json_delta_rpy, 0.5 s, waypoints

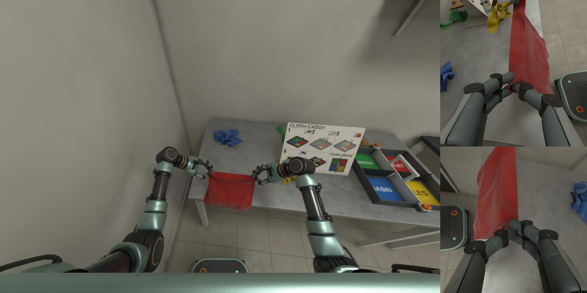R 499 -175 966, 28 55 -79, 96 -10 27, 0, tips 0 -5 146, 12 1 147, -12 2 147. L 525 52 964, 11 -71 -69, -96 11 -27, 0, tips 0 5 146, 12 -7 147, -12 -7 148. Base. Head 0 49. Camera 132 -1 1610, 66 0 -75, 0 -100 0

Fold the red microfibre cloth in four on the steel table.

{"right": {"position": {"x": 68.4, "y": -8.4, "z": -18.5}, "rotation": {"roll": -0.6, "pitch": -6.0, "yaw": -0.2}, "thumb": {"thumb_x": 0.0, "thumb_y": 10.7, "thumb_z": -5.3}, "index": {"index_x": 0.0, "index_y": -7.8, "index_z": -3.3}, "middle": {"middle_x": 0.0, "middle_y": -7.9, "middle_z": -3.8}}, "left": {"position": {"x": 68.8, "y": -7.6, "z": -19.3}, "rotation": {"roll": -0.4, "pitch": -6.0, "yaw": 0.4}, "thumb": {"thumb_x": 0.0, "thumb_y": -22.2, "thumb_z": -12.8}, "index": {"index_x": 0.0, "index_y": 17.1, "index_z": -8.3}, "middle": {"middle_x": 0.0, "middle_y": 18.5, "middle_z": -9.3}}}
